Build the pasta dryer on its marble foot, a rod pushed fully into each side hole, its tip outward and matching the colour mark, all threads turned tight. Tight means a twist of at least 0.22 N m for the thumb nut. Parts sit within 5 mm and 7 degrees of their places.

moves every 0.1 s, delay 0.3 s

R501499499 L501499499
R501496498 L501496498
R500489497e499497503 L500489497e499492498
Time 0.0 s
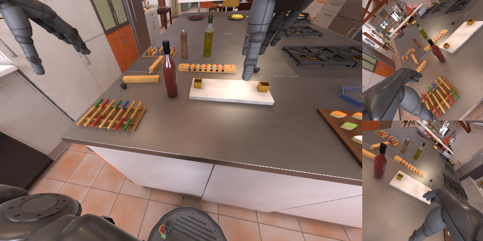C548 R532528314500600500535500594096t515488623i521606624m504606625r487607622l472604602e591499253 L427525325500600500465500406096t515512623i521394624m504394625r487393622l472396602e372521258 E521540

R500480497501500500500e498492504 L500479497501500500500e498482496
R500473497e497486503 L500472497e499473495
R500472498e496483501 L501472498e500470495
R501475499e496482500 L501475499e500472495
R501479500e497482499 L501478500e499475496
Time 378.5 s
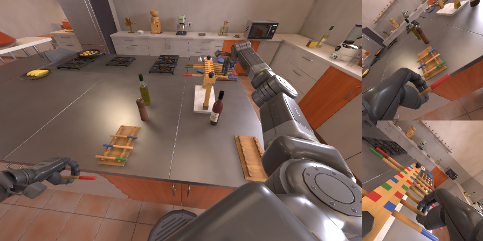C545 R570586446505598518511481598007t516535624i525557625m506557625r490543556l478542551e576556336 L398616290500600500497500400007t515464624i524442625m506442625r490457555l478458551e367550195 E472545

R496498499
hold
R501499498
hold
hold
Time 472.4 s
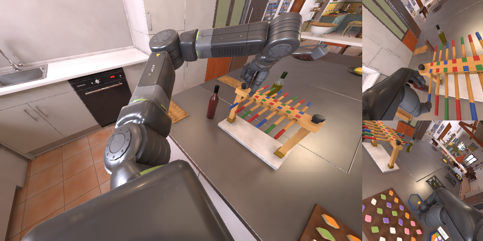C545 R645564212500600500554500584000t514541624i524548625m506551625r490541563l479540557e596555135 L570565359499600500470500405046t515484624i524423625m506423625r490460566l479461559e486530359 E563545

B496521538
B498512522
hold
hold
hold
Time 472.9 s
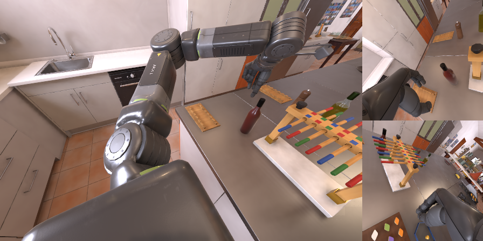C545 R646564210501600500554500584000t514541624i524548625m506551625r490541563l479540557e597555133 L571564357500600500469500405046t515484624i524423625m506423625r490460566l479461559e490529357 E563545

hold
hold
hold
hold
hold
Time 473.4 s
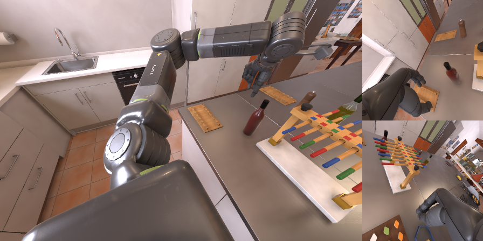C545 R646564211500600500554500584000t514541624i524548625m506551625r490541563l479540557e596555135 L571564358499600500469500405046t515484624i524423625m506423625r490460566l479461559e488529359 E563545

hold
E496500
E478500
E448500
E413500
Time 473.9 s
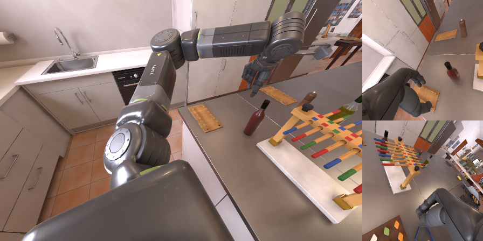C545 R646564211500600500554500584000t514541624i524548625m506551625r490541563l479540557e597555134 L571565358500600500469500405046t515484624i524423625m506423625r490460566l479461559e489529358 E563545

E385500
E368500
Ri500502500 E367500
E381500
E409500
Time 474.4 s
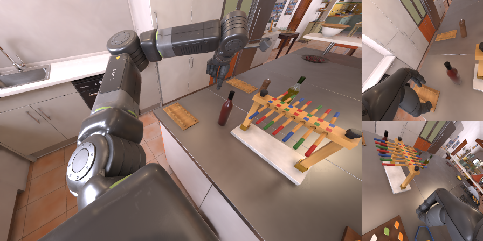C545 R645564256500600500526500596000t514541624i524548625m506551625r490541563l479540557e621555168 L529565374500600500500500400046t515484624i524423625m506423625r490460566l479461559e450529349 E546545

E446500
hold
hold
hold
Rr500500499l500500499
